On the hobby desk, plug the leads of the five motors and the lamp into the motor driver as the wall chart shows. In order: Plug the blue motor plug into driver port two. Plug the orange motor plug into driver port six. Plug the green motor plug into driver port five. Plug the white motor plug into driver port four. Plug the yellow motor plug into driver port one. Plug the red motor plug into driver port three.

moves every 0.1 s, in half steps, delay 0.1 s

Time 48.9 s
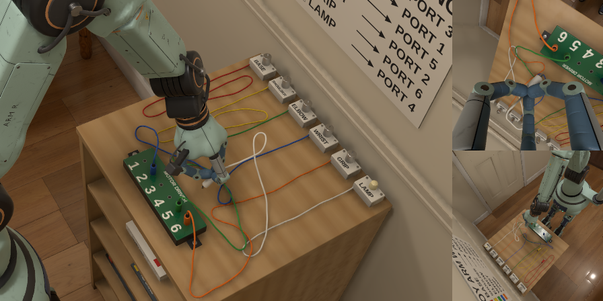C553 R525777439536592485454532583002t500492633i507504629m493506633e464648417

R454514515506518471500
R460518514507520469500t500504497m506494496
R465520513507520469500
R469522512507520469500
R473526511507518469500t500505497i499499500m506494495
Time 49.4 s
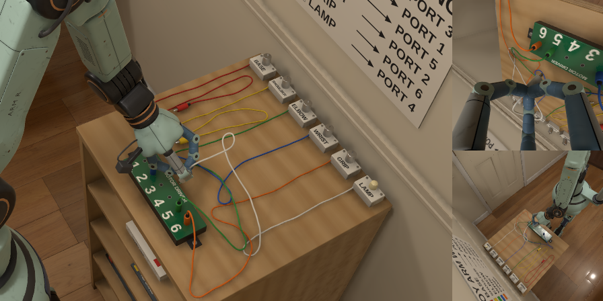C553 R512781443560577480482537591002t500492633i508504630m493506633e461652431

R476532509504516470500
R478536508503514476500
R485544505503508486500
R491546502
R496538501
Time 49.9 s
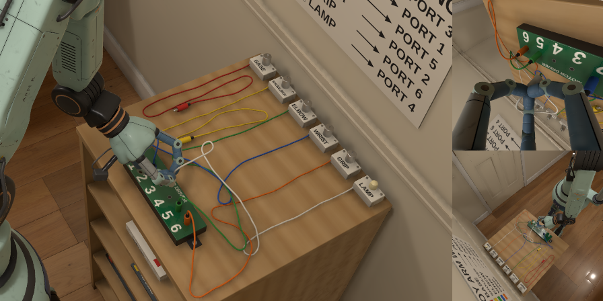C553 R507791445573564475500536593001t500492633i508504630m493506634e463666449

R498526500
R498514500
hold
hold
hold
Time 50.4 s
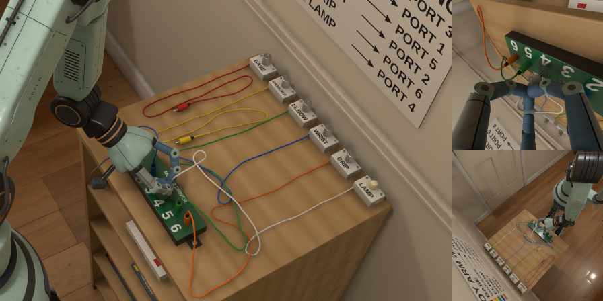C553 R507796445573564475500536593001t500492633i508504630m493506634e464669452

R500502500502504490500
R500506500501508484500
R500506502501504488500
R500506500
R500508498
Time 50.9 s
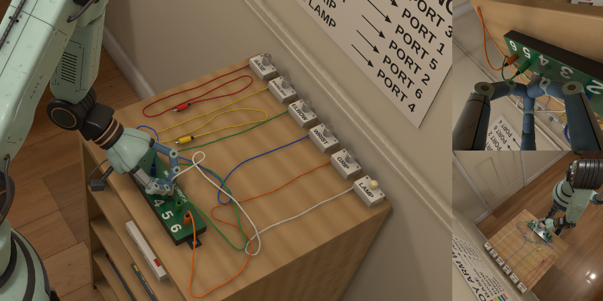C553 R507797445577558474506534594001t500492633i508504630m493506634e464673457

R502510498
R500510500
R500510500
R500514500t500506496i498499499m507494494
R500516500500502500500t500507496i497499499m508494494
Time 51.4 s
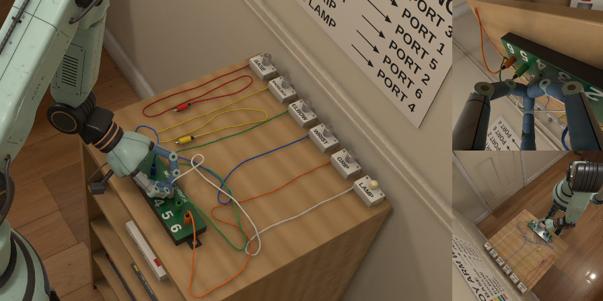C553 R507799445577558474506534594001t500491633i507504629m493506633e465676458

R500518502i497499498m508493493
R502518502
R502512500
hold
R502504500
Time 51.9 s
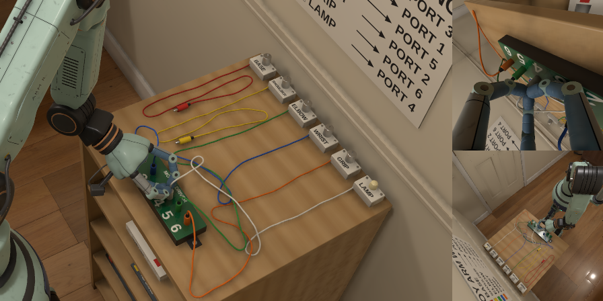C553 R507800445577558473507534594001t500491633i507503629m493506633e465677459

R502498500
R502496500
hold
Ri498499499m507493494
Ri497498498m508493493
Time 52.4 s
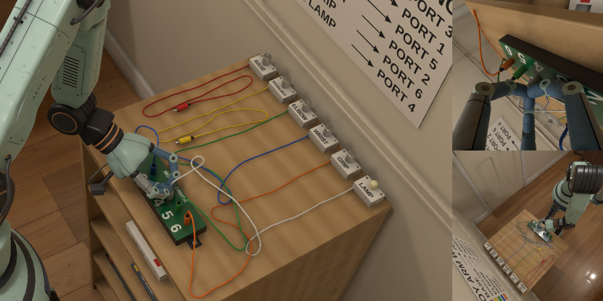C553 R507800445577558473507534594001t500492633i507504630m494506634e465676459

hold
Rt500502497i500500499m503495495
R500498500t500494499i506503502m495500498
R498494500t500488501i509506503m490503499
R496488501t500488500i509505503m489504500
R493472503t500494500
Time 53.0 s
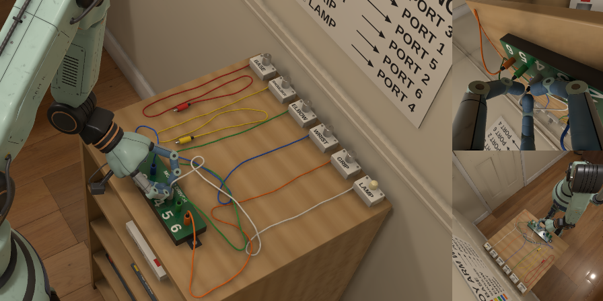C553 R507798445577558473507534594015t500484633i513508632m488507632e465676458

R493458503500498502500
R497454503499492514500m499501500
R503458505498488526500
R508464512497484532500
R510468519497484534500
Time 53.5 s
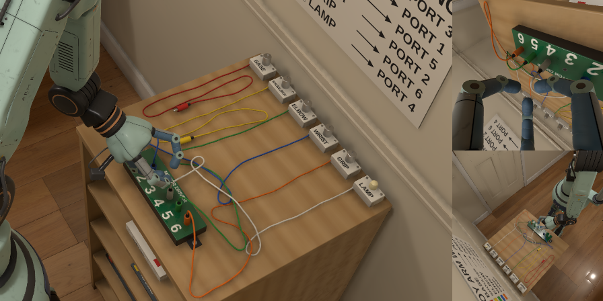C553 R506788446570568478496535593024t500480633i517510633m483510632e461662447

R511472525497484532500
R512474529497484532500
R515480536497484532500
R518484541497482532500
R517488543497482532500
